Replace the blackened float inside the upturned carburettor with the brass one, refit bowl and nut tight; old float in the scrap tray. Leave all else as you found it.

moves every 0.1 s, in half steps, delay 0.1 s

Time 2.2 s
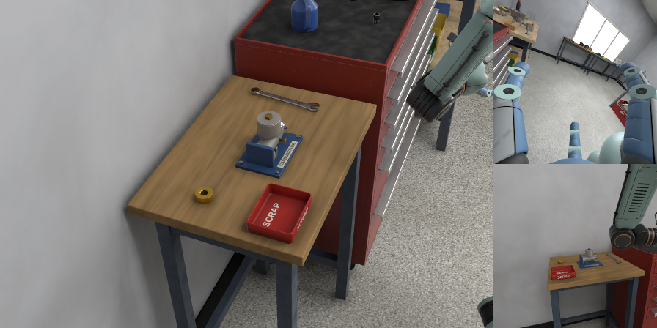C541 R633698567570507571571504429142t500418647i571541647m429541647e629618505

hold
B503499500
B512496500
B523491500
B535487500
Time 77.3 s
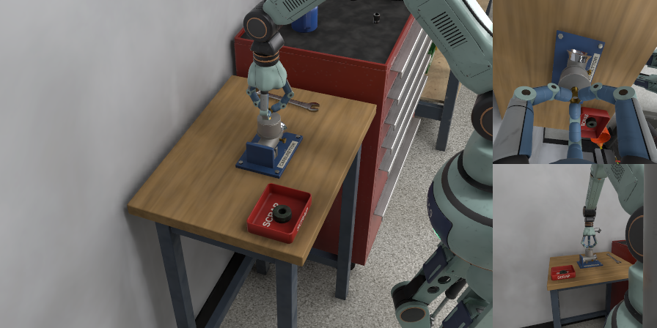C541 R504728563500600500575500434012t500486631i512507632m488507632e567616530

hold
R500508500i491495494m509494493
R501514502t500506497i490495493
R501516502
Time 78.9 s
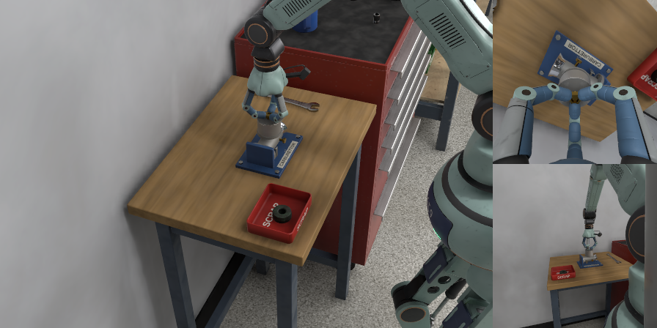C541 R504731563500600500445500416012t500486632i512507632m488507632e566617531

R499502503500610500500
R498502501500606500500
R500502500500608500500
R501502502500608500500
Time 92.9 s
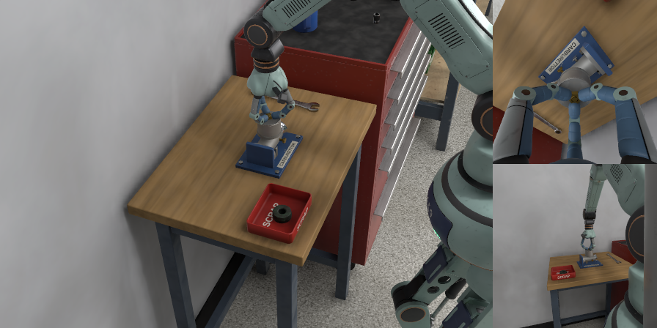C541 R504732563500600500406500533012t500486632i512508632m488506632e565617531

R499500498500604500500
R499500498500602500500
R498500501502602499500
R498500501502606499500
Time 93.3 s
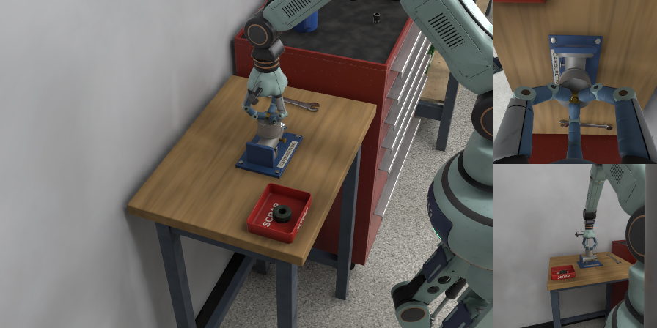C541 R504732563500600500456500590012t500486632i511508632m488506632e565617531

R498500501500606500500
R498500501500604500500
R497500499500602500500
R497498499502602499500
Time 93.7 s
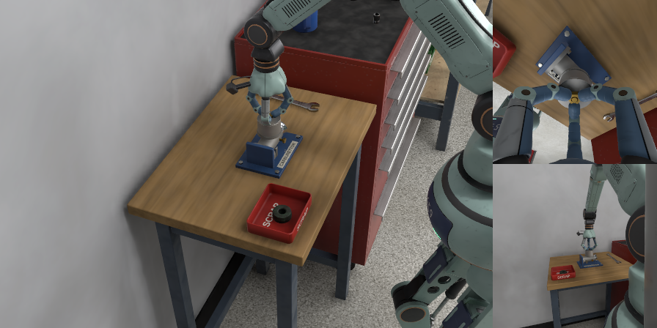C541 R504732563500600500533500594012t500486632i511508632m487506632e565617531

R498498501502602499500i493493494m511495493
R498500501500604500500
R498500501500606500500
R498500501502604499500
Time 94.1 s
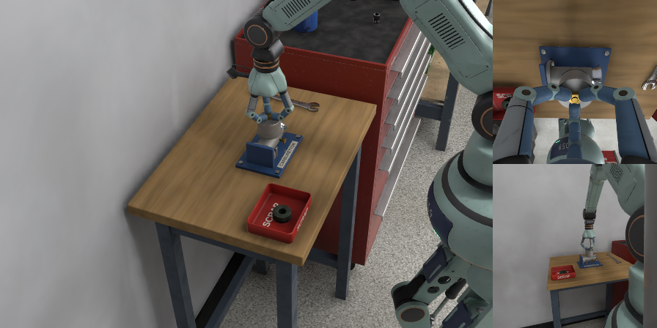C541 R504732563500600500589500545012t500486632i512508632m488507632e565617531

R498500501502602499500t500505497i494494496m508496495
R498500501500580500500t500502499i498498499m503498499
R498500501500558500500t500499500i501500500m499500500
R498500501500532500500t500497500i502502500m497501500
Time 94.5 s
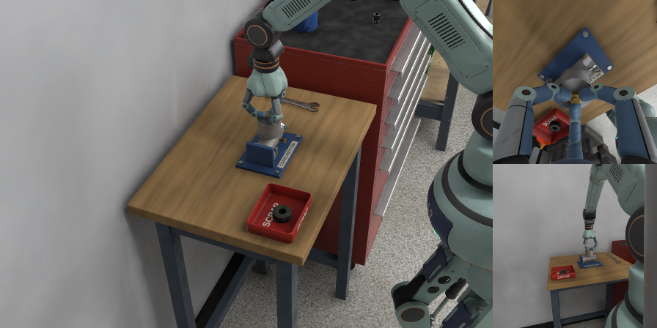C541 R504732563500600500598500480013t500486632i512508633m487508632e565617531

Rt500495500i504502500m496502500
R500500500
Rt500497500
hold
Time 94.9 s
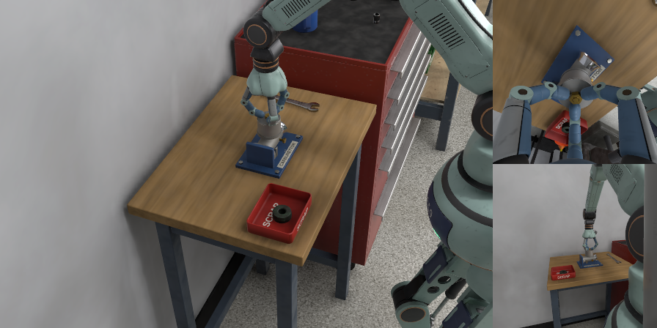C541 R504732563500600500596500471022t500481632i516510633m484510633e565617531

Rt500499500i501500500m499501500
R500500500500494500500i501500500
R500500500500482500500
R500500500500464500500
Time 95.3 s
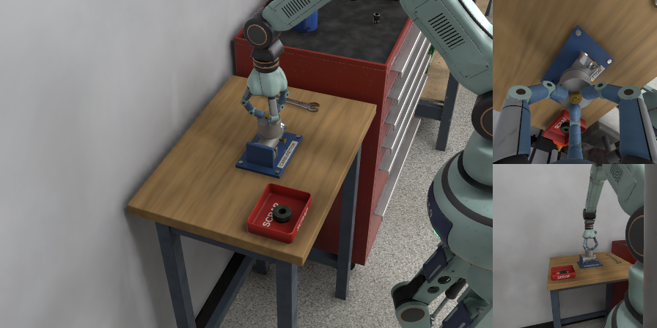C541 R504732563500600500597500477024t500480632i517510633m483510633e565617531

R500500500500442500500
R500500500500424500500
R500500500500410500500
R500500500500402500500
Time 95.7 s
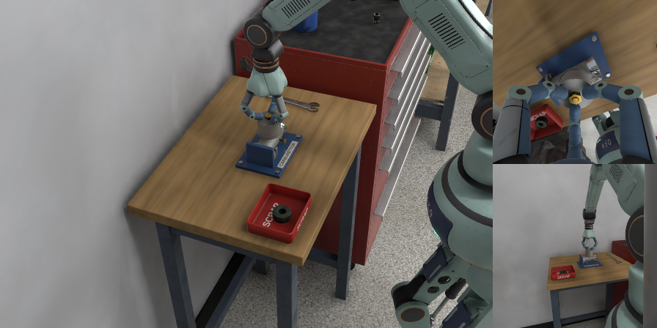C541 R504732563500600500595500531024t500480632i517510633m483510633e565617531

R500500500498400501500
R500500500498400501500
R500500500500398500500
R500500500500396500500
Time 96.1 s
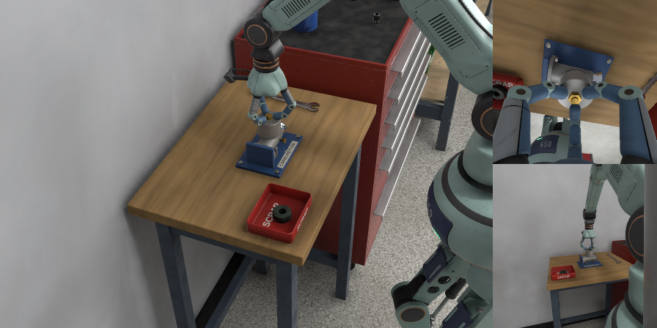C541 R504732563500600500548500587024t500480632i517510633m483510633e565617531

R500500500500396500500
R500500500498400501500
R500500500498400501500
R500500500500398500500
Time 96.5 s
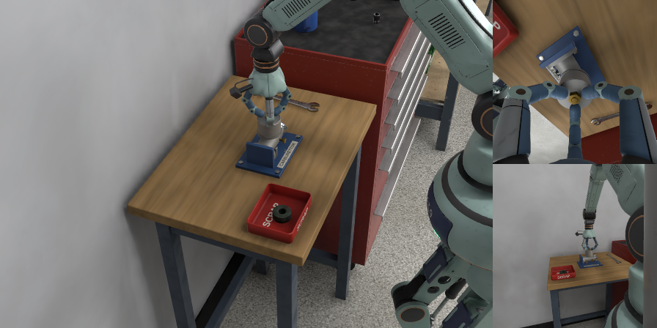C541 R504732563500600500473500596024t500480632i517510633m483510633e565617531

R500500500500398500500
R500500500500398500500
R500500500500398500500
R500500500500410500500t500505501i496497500m504497500
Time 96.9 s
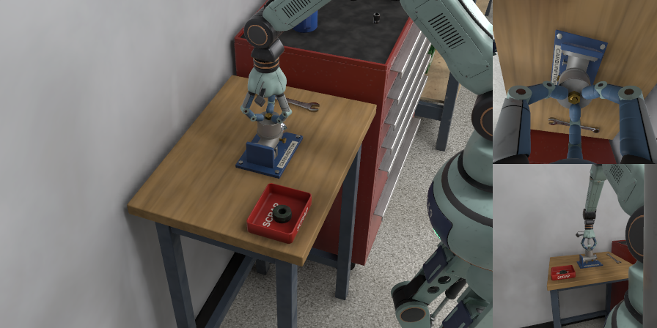C541 R504732563500600500414500551024t500480632i517510633m483510633e565617531

R500500500500430500500
R500500500500460500500i496497500m504497500
Rt500499500i495497500m505497500
R498500501500510500500i495497500
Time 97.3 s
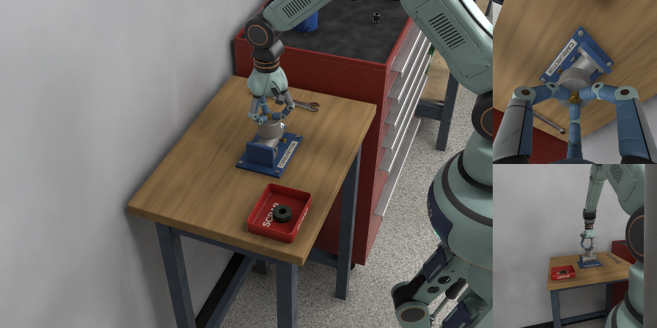C541 R504732563500600500402500519015t500484633i513507633m486508633e565617531

R498500501500528500500t500500499i499500499m501500499
R500502500500544500500t500505497i496498496m504498496
R502502499500562500500t500508496i493497494m507496494
R500500500500580500500
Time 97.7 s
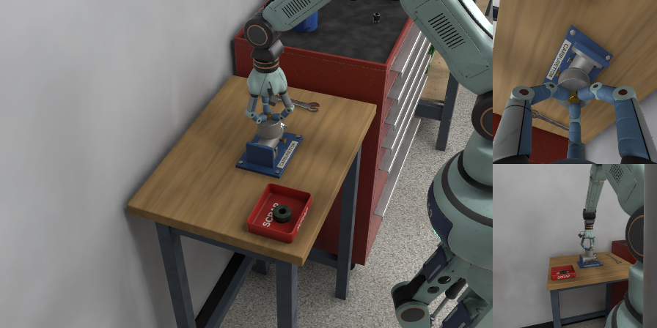C541 R504732563500600500413500550013t500485632i512506632m488508632e565617531

R500500500500594500500i492496495m507495495
R500500500500602500500i492495494m508494494
R500498500500606500500t500507496i491495493m509493493
R500498500500608500500i490494493m510493493
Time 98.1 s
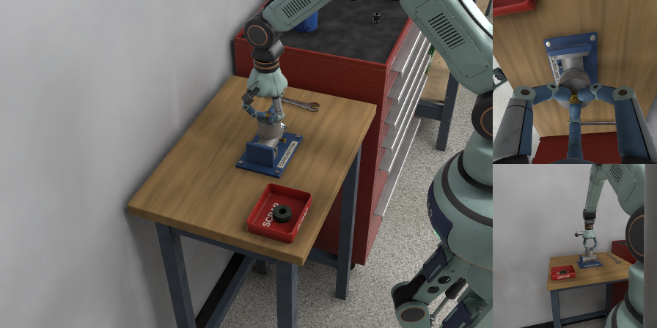C541 R504732563500600500469500595012t500485632i512507632m488507632e565617531

R500500500500608500500
R500500500500608500500
R499500498500608500500
R499500498500606500500
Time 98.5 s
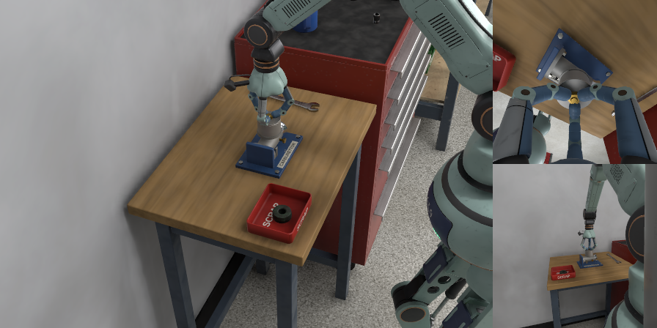C541 R504732563500600500548500588012t500485632i511507632m487507632e565617531

R499500498502606499500
R499500498502608499500
R499500498500606500500
R497500499500594500500t500503498i495497497m505496497
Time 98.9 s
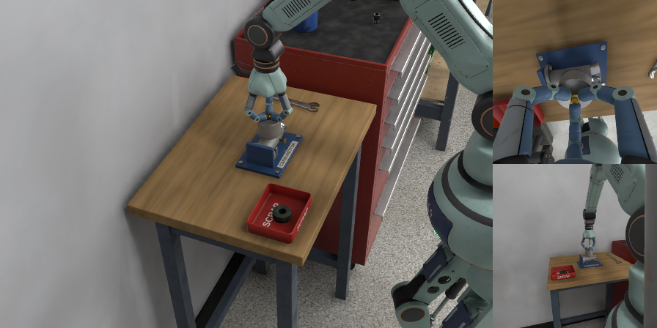C541 R504732563500600500597500526013t500485632i512507632m488508632e565617531

R497500499500572500500t500500499i499500500m500499500
R497500499500546500500t500498500i501501500m498500500
R497500499500520500500t500496500i502503500m496501500
Rt500495500i503503499m495501499
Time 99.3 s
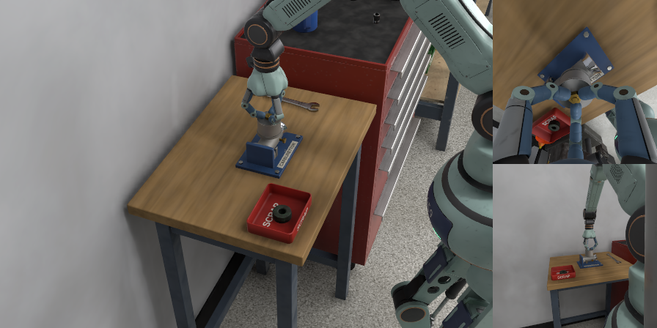C541 R504732563500600500599500490017t500483632i514508633m486509633e565617531

Rt500497500
hold
R502488504t500490500i510506500m491505500
R503466507t500489500i511506500m491505500
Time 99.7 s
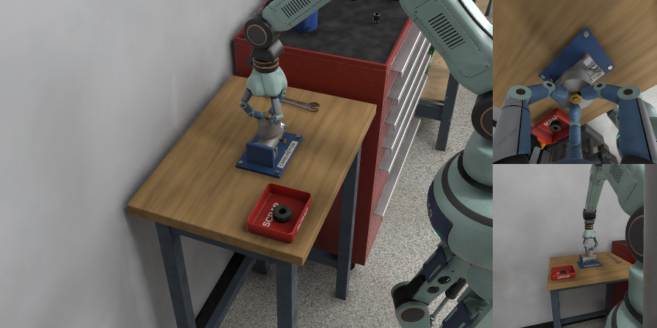C541 R504731563500600500599500490027t500478632i518510632m481511632e566617531

R507460532
R517478569500496500500
R523496597500494500500
R524504605500492500500
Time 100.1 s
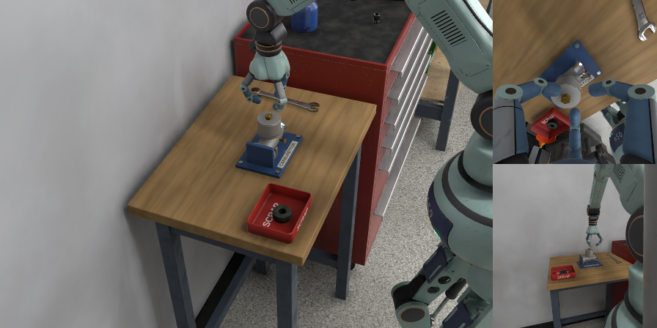C541 R507726576500600500600500492045t500469632i527515632m474515632e568617536

R523512603502492499500
R523524597502494499500
R521540593500494500500
R520556585500492500500
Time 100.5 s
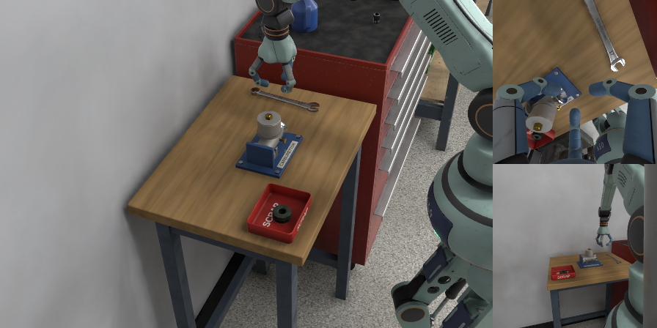C541 R512731598500600499600500498045t500469632i527516632m474515632e567624548

R518568577502492499500
R517570569503494501500
R515566559501494502500
R511550545
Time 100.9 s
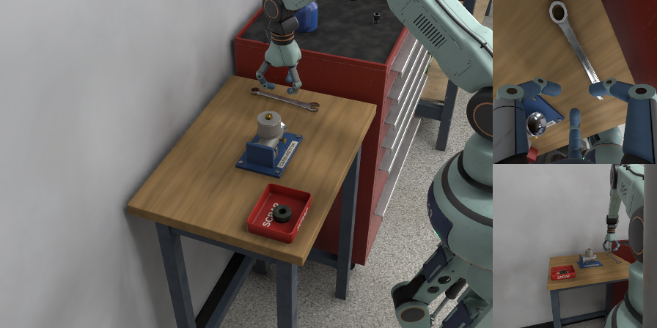C541 R516745613500600499600500503045t500469632i527516632m474515632e564636560

R508532527502498499500
R503514512
hold
R499500498501500502500
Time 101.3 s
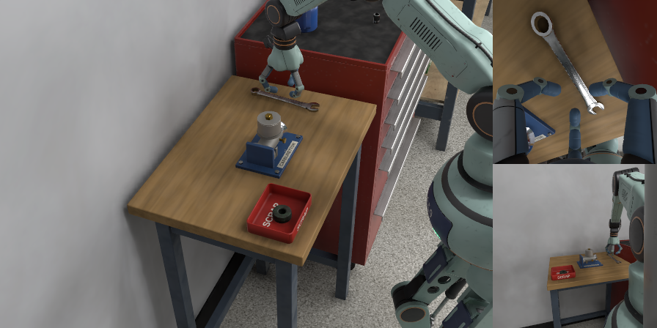C541 R517750617500600500600500504045t500469632i527516632m474515632e564640563

hold
hold
R503518501
R503534501
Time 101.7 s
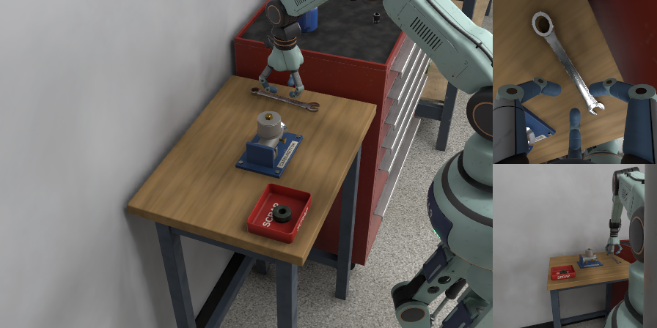C541 R517751617500600500600500504045t500469632i527516632m474515632e564640563

R503538501
R503530501
R503526501
R500520500
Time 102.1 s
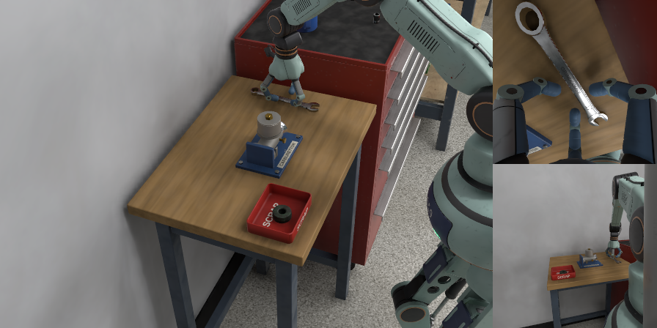C541 R518758618500600500600500504045t500469632i527516632m474515632e563644565

R500512500
hold
hold
R500500500t500503500i496498500m504498500
hold
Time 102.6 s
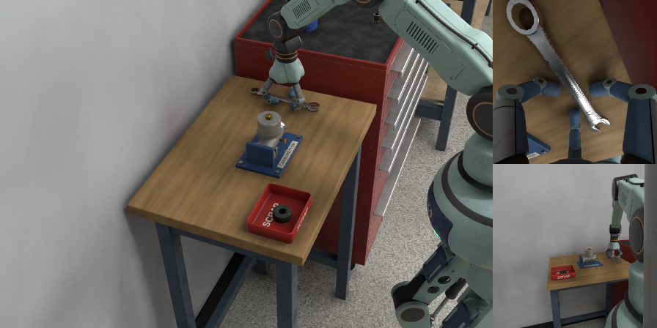C541 R518760618500600500600500504045t500469632i527516632m474515632e562645565

hold
Rt500505500i496498500m504498500
Ri496498501m504498501
Rt500504501i496498501m504498501
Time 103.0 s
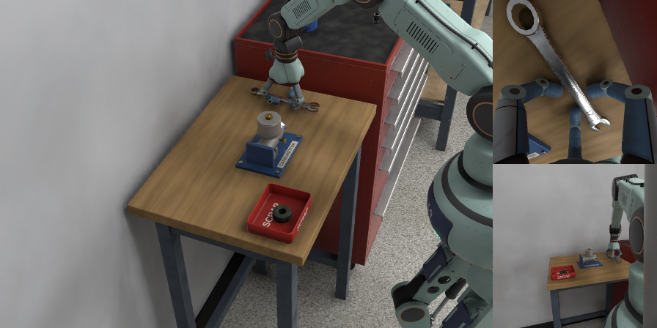C541 R518760618500600500600500504035t500474632i522513632m479513632e562645565

Rt500503500i496497500m504497500
Rt500503501i496497500m504497500
Rt500503500i495497500m505497500
Rt500504500i500500499m505498500
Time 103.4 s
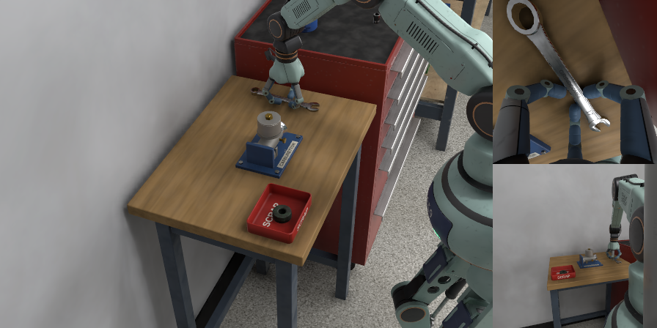C541 R518760618500600500600500504026t500478633i518510633m482510633e562645565

Rt500504499i501501499m505498499
Rt500504500m506498499
Rt500504500m505498500
Rt500504500m505498500
